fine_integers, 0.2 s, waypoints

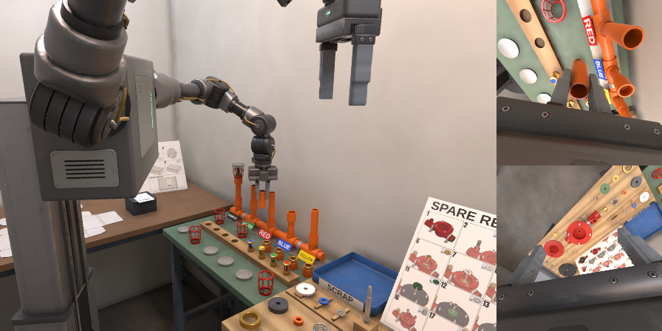R 461 -344 641, 0 0 -100, 0 100 0, 110. L 486 468 196, 1 0 -100, 100 -3 1, 26. Base. Camera 268 -837 668, 12 96 -25, 99 -12 1
46055,-34418,64150,3,31412,-10,11000,48573,46771,19603,22513,21891,91,2553,0,0,0

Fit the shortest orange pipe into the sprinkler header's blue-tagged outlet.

46104,-34450,64121,4,31417,4,11000,52645,45372,22653,22835,21555,62,39,-2,0,-5
